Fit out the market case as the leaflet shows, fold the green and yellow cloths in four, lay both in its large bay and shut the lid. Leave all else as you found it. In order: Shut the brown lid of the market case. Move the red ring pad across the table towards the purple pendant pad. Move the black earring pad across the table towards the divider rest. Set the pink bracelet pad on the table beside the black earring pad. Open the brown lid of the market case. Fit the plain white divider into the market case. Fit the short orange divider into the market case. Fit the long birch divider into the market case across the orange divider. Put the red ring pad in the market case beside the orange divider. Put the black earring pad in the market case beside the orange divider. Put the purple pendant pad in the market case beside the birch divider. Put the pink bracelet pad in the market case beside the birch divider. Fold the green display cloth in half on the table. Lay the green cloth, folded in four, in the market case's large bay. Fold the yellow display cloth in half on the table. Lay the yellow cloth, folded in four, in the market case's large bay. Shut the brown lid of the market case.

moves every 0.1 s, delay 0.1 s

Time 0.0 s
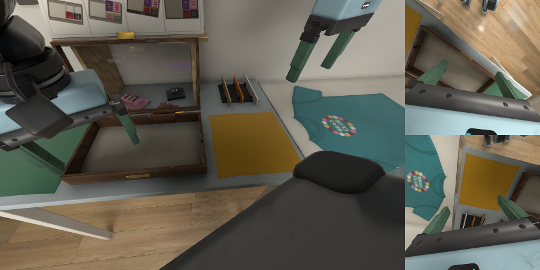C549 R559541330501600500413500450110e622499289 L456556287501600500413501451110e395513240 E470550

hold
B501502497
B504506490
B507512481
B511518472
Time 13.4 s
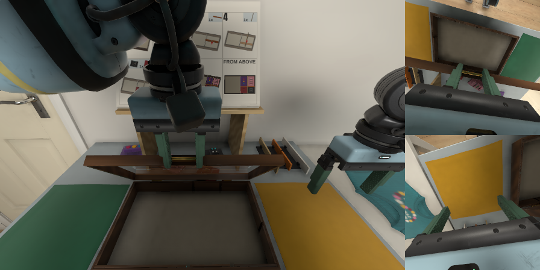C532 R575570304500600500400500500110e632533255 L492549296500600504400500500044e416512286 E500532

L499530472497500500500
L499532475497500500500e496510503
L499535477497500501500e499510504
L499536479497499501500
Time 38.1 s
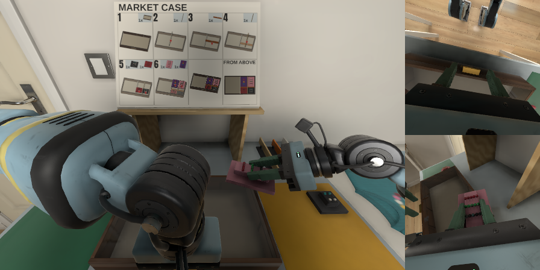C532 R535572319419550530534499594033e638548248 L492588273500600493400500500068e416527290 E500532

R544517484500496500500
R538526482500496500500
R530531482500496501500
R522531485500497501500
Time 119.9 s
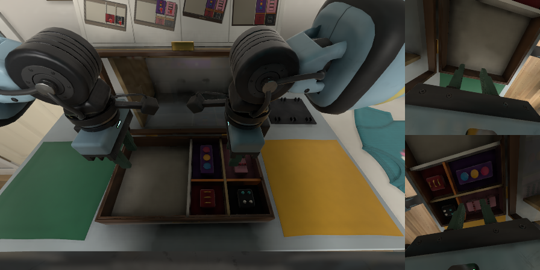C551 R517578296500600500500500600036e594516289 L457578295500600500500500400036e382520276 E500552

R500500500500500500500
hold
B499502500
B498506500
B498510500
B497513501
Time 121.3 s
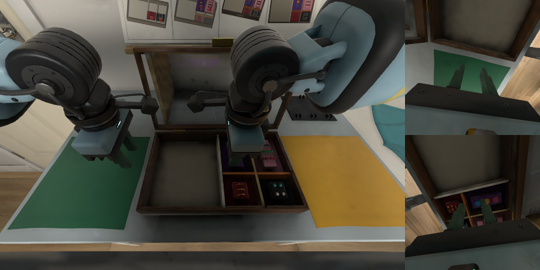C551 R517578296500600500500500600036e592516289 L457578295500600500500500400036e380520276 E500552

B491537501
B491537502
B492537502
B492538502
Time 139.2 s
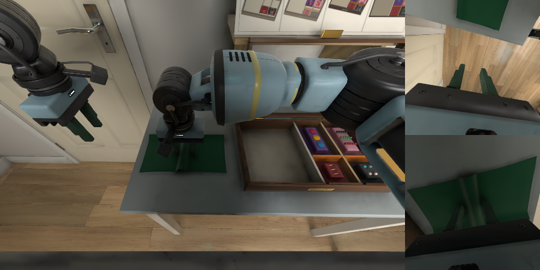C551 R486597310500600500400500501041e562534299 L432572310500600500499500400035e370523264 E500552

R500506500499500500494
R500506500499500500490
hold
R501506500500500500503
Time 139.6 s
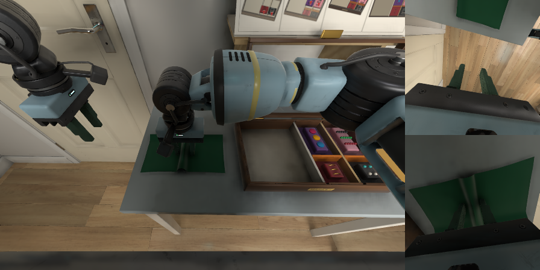C551 R486597310500600500400500501033e562534299 L432572310500600500499500400035e370523264 E500552

R501506500500500500494
R501506500500500500490
R500506500500500500505
R500506500500500500504
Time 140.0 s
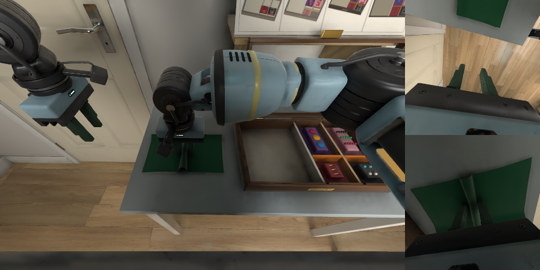C551 R486597310500600501400500501028e562534299 L432572310500600500499500400035e370523264 E500552

hold
hold
R501506500499500500490
R501506500499500500490
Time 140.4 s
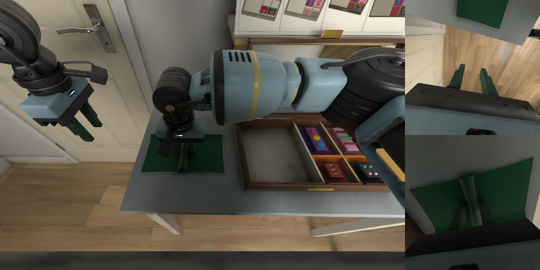C551 R486597310500600500400500501021e562534299 L432572310500600500499500400035e370523264 E500552

hold
hold
R500506499500500499493
hold
R501506500500500500493
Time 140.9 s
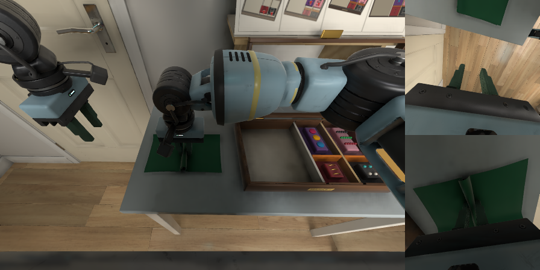C551 R486597310501600501400501501014e562534299 L432572310500600500499500400035e370523264 E500552

R501506500499500500493
R501506500499500500495
hold
R502506500
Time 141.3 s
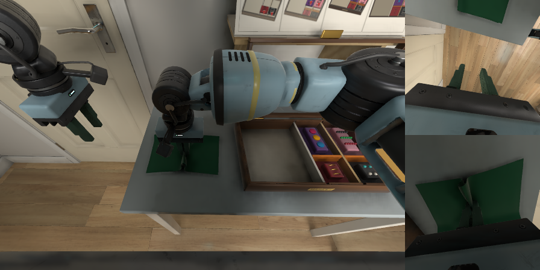C551 R486597310500600500400500501003e562534299 L432572310500600500499500400035e370523264 E500552

hold
hold
R502506500500500499490
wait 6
R502501500
R502495500
R501484500
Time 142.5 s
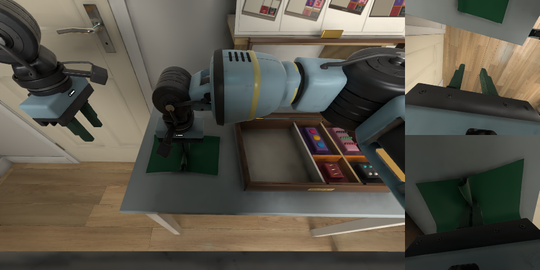C551 R486597310501600500400501501003e562533299 L432572310500600500499500400035e370523264 E500552

R500476499
R500479499
R500486500
R500493501
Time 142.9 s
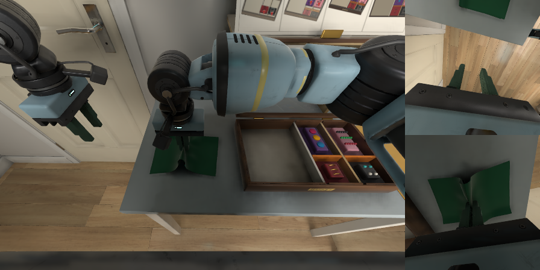C551 R486589310501600500400501501003e562529298 L432572310500600500499500400035e370523264 E500552

R500498500
hold
hold
hold
R501494500
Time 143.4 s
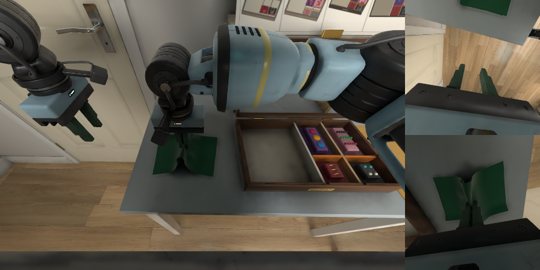C551 R486587310501600500400501501003e562529298 L432572310500600500499500400035e370523264 E500552

R502487500
R503477500
R506469500
R514467501e513482496
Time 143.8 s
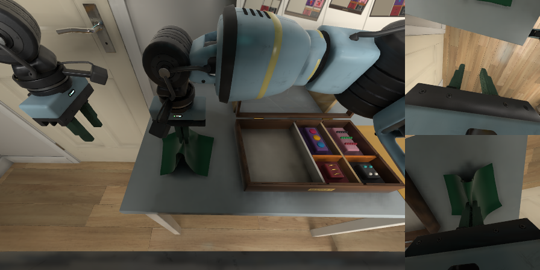C551 R488578310501600500400501501003e564524297 L432572310500600500499500400035e370523264 E500552

R524470503e522483495
R535477505e532488494
R544484504499500501500e543494492
R550491502
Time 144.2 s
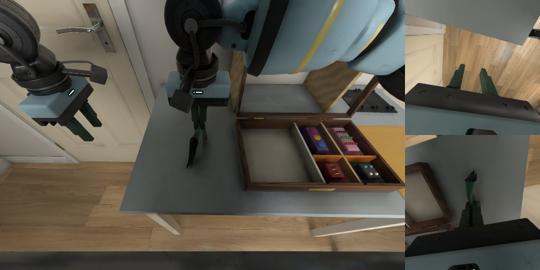C551 R503567311500600500400500501003e578518294 L432572310500600500499500400035e370523264 E500552

R551497501
R547501500500499501500
R543503500500499502500
R540505500500500504500e542508481
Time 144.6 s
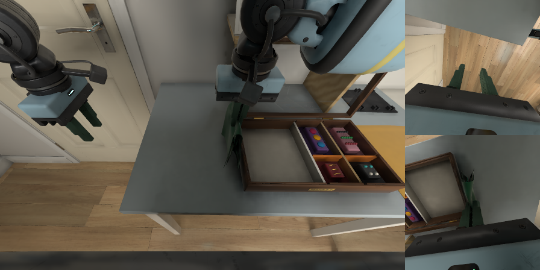C551 R524567312498600500400498500003e598521288 L432572310500600500499500400035e370523264 E500552

R537506500500500506500
R534509499500500507500
R531512499499500507500
R528514500500500508500
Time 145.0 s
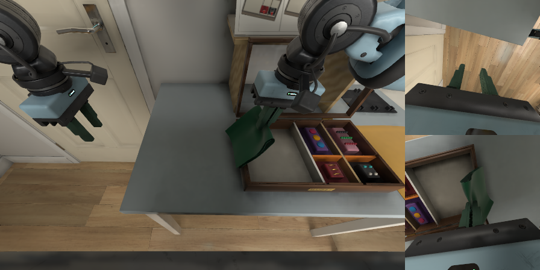C551 R539571311487599500401487501003e615527279 L432572310500600500499500400035e370523264 E500552

R525516500500500509500
R523517500500500509500
R521518500500500509500
R519519500500501509500
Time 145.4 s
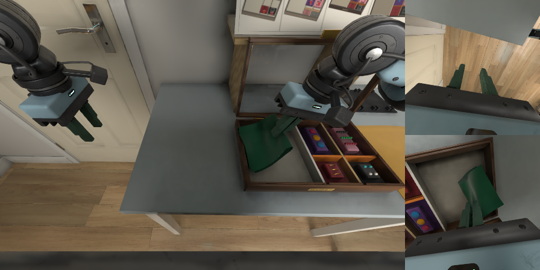C551 R549578311474597500403474501003e627535268 L432572310500600500499500400035e370523264 E500552

R518519501500501509500
R517519501501500510500
R516519500501500510500
R514518500500500509500
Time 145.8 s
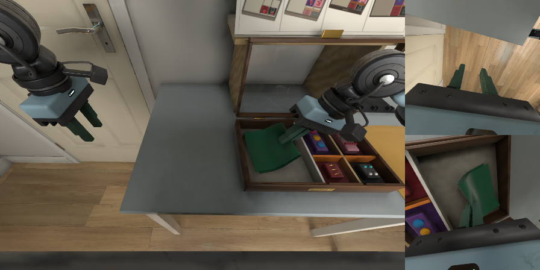C551 R557587311460592501408460501003e634541257 L432572310500600500499500400035e370523264 E500552

R513517500500500508500e509505483
R511515500500500507500
R508510500500500505500
R504506500
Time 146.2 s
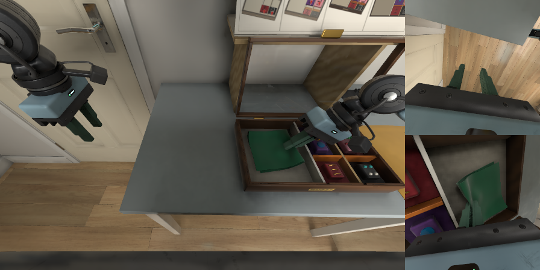C551 R562593311451587500413451501003e638543251 L432572310500600500499500400035e370523264 E500552

hold
hold
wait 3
R499500500
hold
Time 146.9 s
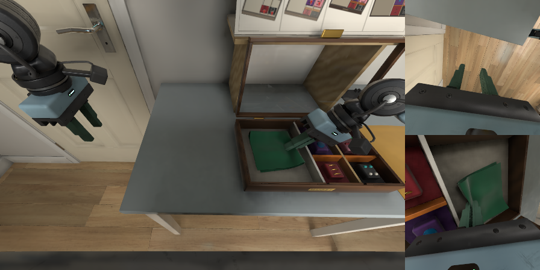C551 R562594311450587500413450501003e638544251 L432572310500600500499500400035e370523264 E500552

hold
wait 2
R500501500500500501515
hold
hold
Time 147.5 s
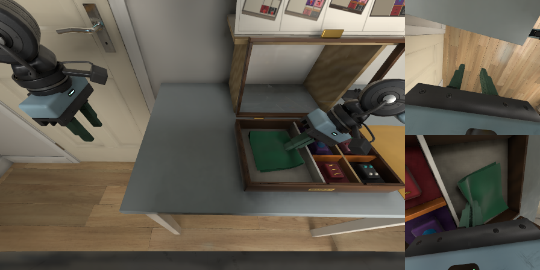C551 R562594311450586500414450501018e638544251 L432572310500600500499500400035e370523264 E500552

hold
R500500500
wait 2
R503495500 L505501500
R507489500 L512501500
R512481500500501500500 L522502500
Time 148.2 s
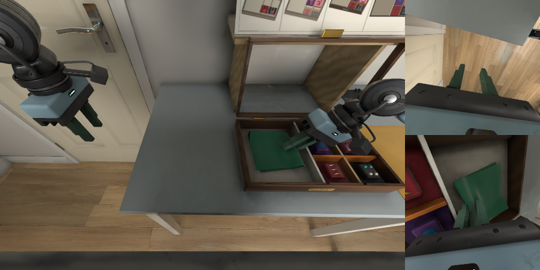C551 R563592311450586500414450501018e638543250 L434572310500600500499500400035e371523266 E500552

R515475499499503499518 L531504501
R509477500497511497500 L540505501e525493525
R499484501495519495500 L545505501e530492527
R490491501493524493500 L547505501e533493527
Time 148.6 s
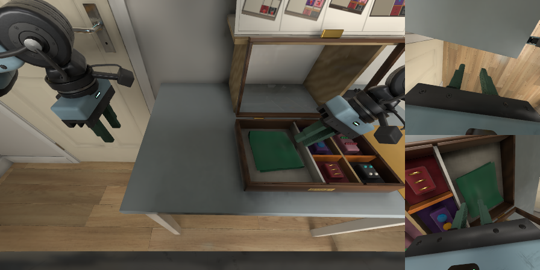C551 R567583311453588504413453513036e639540248 L449574310500600500499500400035e382520276 E500552

R485496501492527493500 L547506501e535495526
R484497500492528493500 L547505501500499500500
R484498500492528493500 L546505501
R484498500492527493500e488491522 L542505500
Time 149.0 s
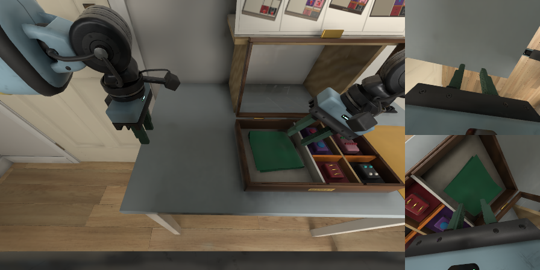C551 R561581311466594510422466552036e635538255 L470576310499600499500499400035e399519287 E500552

R484498499493527493500e485488523 L535504500
R484497499493528493500 L524502501
R484498499492528493500 L515501501
R484499498492528493500 L507502500
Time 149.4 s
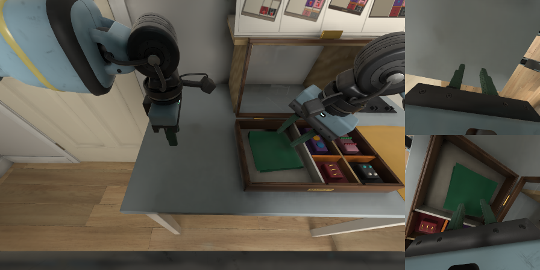C551 R554580311481598510448481583036e628534266 L484579311499600499500499400035e409519292 E500552

R484497499493527493500
R484496498493526493500e477488524
R486497498493525493500e477488520
R489498498495519495500e482493515
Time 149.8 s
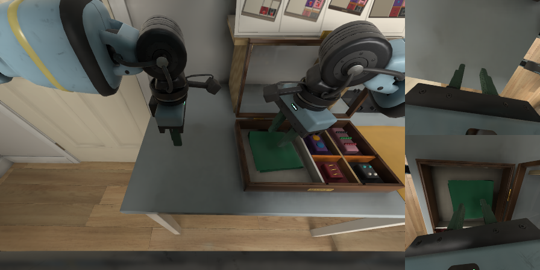C551 R546579310497600503489497599036e618529277 L485579310500600500500500400035e410519292 E500552

R493499499497512497500e489497509
R497500499498506499500e496497503
R499500500
hold
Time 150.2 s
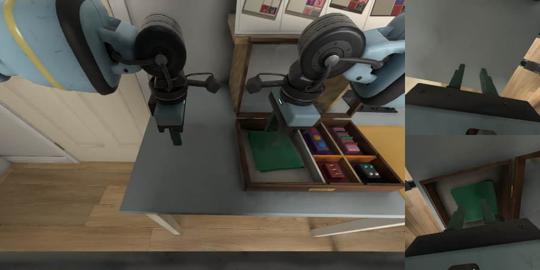C551 R544578310500600500501500600036e615527279 L485578310500600500500500400035e409519292 E500552

hold
hold
B500498500
B500495500
B500493500
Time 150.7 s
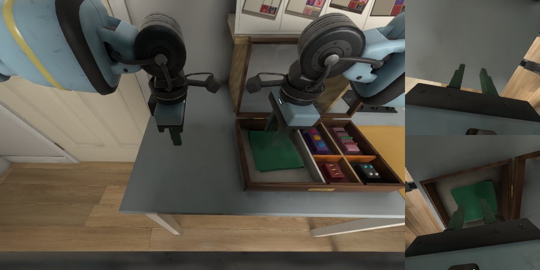C551 R544578310500600500500500600036e615527279 L485578310500600500500500400035e410519292 E500552

B500491500
B500488500
B500485500
B499483500
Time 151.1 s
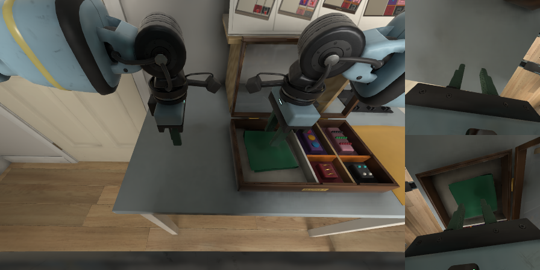C551 R544578310500600500500500600036e615527279 L485578310500600500500500400035e410519292 E500552

R501500500 B499481500
B500480500
B500478500
B500475500
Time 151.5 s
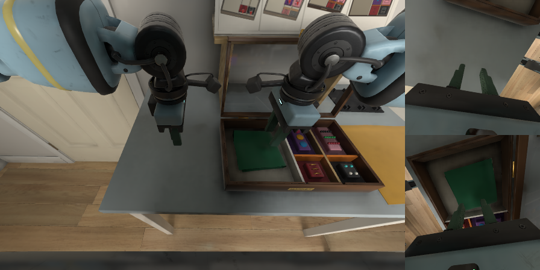C551 R544578310500600500500500600036e615527279 L485578310500600500500500400035e410519292 E500552

B499473500
B499472500
B500470500
B500468500
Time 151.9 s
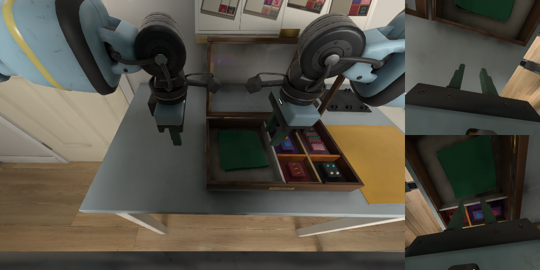C551 R544578310500600500500500600036e615527279 L485578310500600500500500400035e410519292 E500552

B499467500
B499466500
B500465500
B500464501
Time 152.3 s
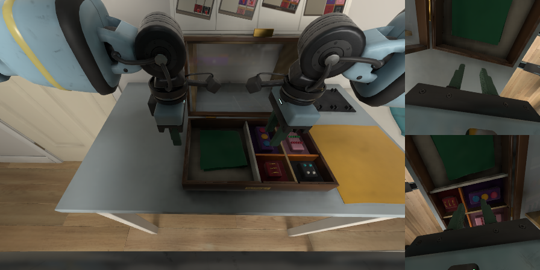C551 R544578310500600500500500600036e613527279 L485578310500600500500500400035e408519292 E500552

B499463501
B499462500
B499461500
B500461500
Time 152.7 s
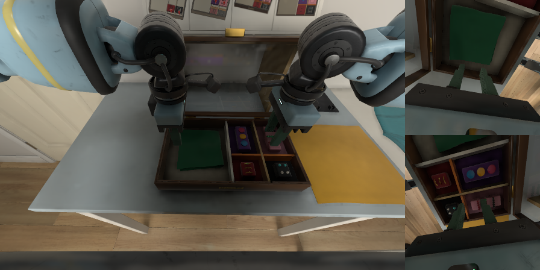C551 R544578310500600500500500600036e615527279 L485578310500600500500500400035e409519292 E500552

B500461500
B499461500
B499461500
B499461500
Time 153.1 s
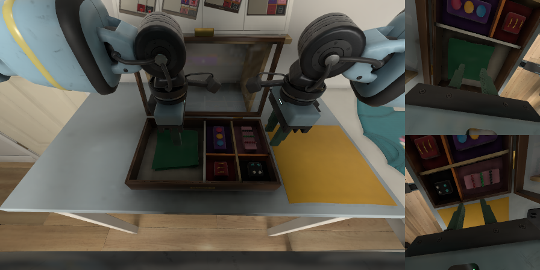C551 R544578310500600500500500600036e615527279 L485578310500600500500500400035e409519292 E500552

B499461500
B500461500
B500462500
B499463500
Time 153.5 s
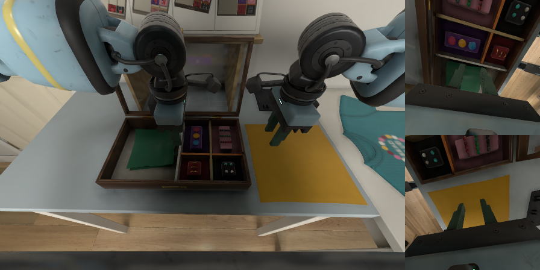C551 R544578310500600500500500600036e613527279 L485578310500600500500500400035e407519292 E500552

B499464500
B500466500
B500467500
B499468500
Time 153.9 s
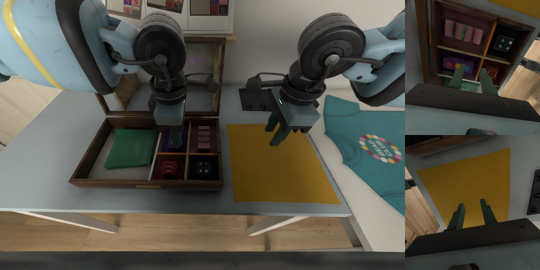C551 R544578310500600500500500600036e615527279 L485578310500600500500500400035e409519292 E500552

B499469500
B500470500
B500472500
B500474500
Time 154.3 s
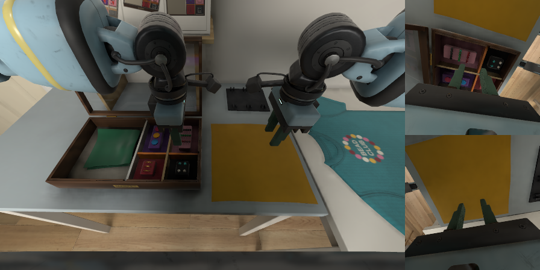C551 R544578310500600500500500600036e615527279 L485578310500600500500500400035e409519292 E500552

B499476500
B499479501
B500481501
B500482500
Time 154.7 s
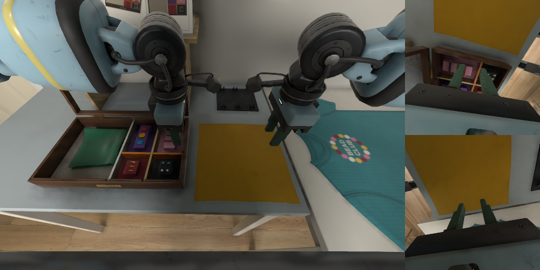C551 R544578310500600500500500600036e614527279 L485578310500600500500500400035e408519292 E500552

B500484499
B500487500
B500489500
B500492500
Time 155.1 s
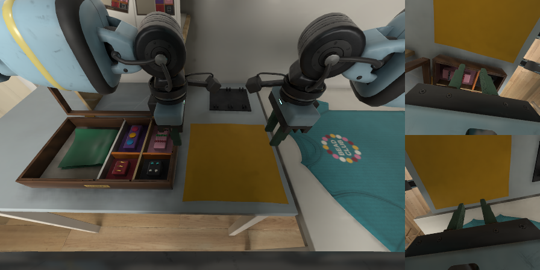C551 R544578310500600500500500600036e615527279 L485578310500600500500500400035e409519292 E500552

B500494500
B500496500
hold
hold
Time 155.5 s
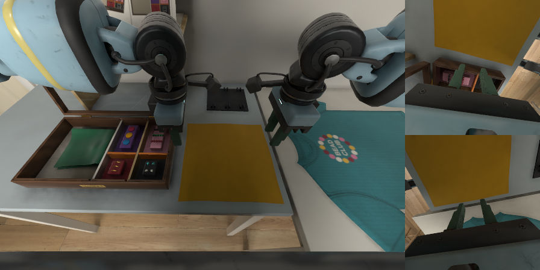C551 R544578310500600500500500600036e615527279 L485578310500600500500500400035e409519292 E500552

R500501500 L500501500
R501505498 L503504499
R502510496500501500500 L508509498500501500500
R503520493500502500500 L514518497500502500500
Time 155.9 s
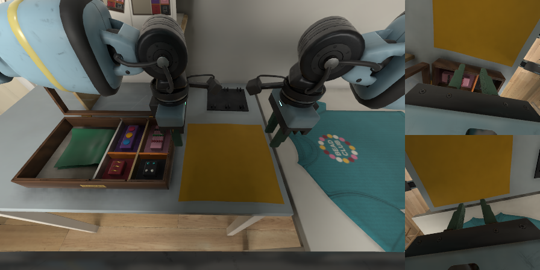C551 R545580309500600500501500600036e616528278 L486580310500600500499500400035e411520293 E500552

R503528491500502500500 L518527496500502500500
R502530493500502500500 L514530497500502500500
R501527497 L507529498
R500520499 L502522499
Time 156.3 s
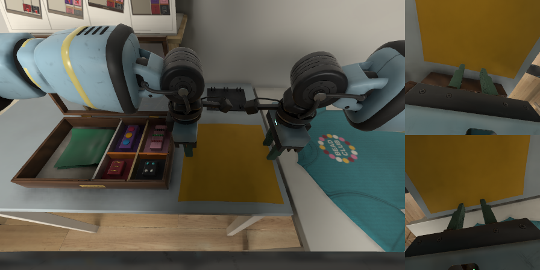C551 R546592306500600500504500600036e617534278 L492592308500600499496499400035e416526296 E500552

R500514500 L500515500
R500510500 L500511500
R500508500 L500509500
R500505500
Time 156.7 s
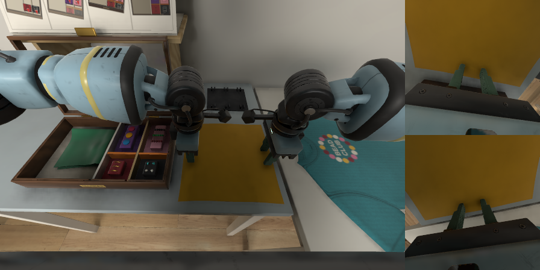C551 R546597306500600500503500600036e618536278 L492597308500600500496500400035e417529296 E500552

hold
L500503500500500500500
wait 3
R500503500500500500490 L499503500500500500490
R500503500500500500490 L499503500500500500490
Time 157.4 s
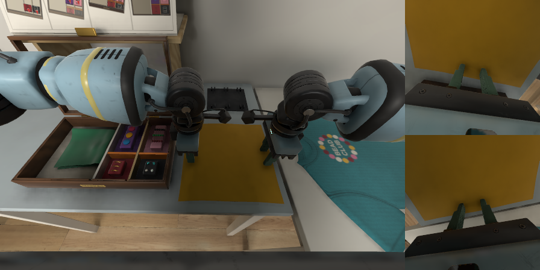C551 R546597306500600500504500600028e618537278 L492597308500600500496500400033e416529296 E500552

hold
hold
R500503500500500500490 L500503501500500500490
R500503500500500500490 L500503501500500500490
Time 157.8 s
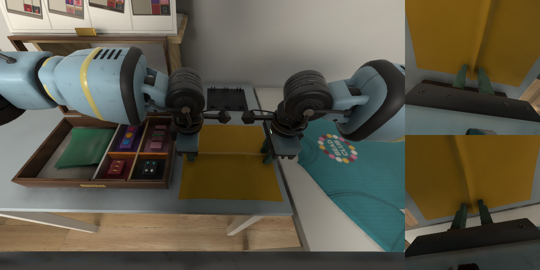C551 R546597306500600500504500600024e618537278 L492597308500600500496500400025e416529296 E500552

hold
R500503500500500500503 L499503500500500500504
hold
R500503500
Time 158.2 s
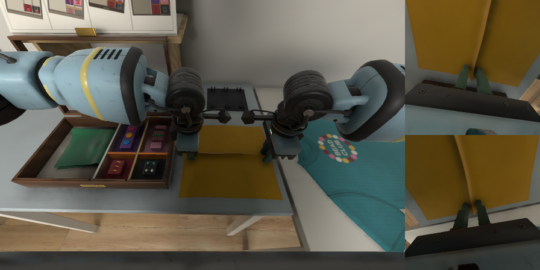C551 R546597306500600501504499600019e617536278 L492597308500600500496500400020e416529296 E500552

R500503500500500500490 L500503500499500500490
R500503500500500500490 L500503500499500500490
R500503500500500500495 L499503500500500500491
R500503500500500500495 L499503500500500500495
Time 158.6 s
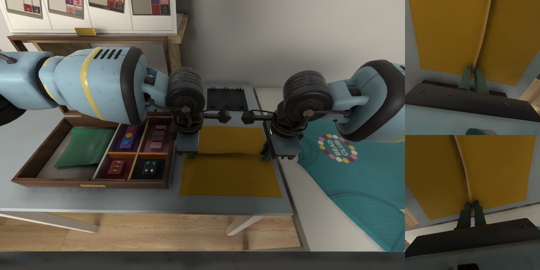C551 R546597306500600501504499600009e617536278 L492597308500600500496500400007e416529296 E500552

hold
hold
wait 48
R500497500e501494499 L499497500
R500490500 L499490500
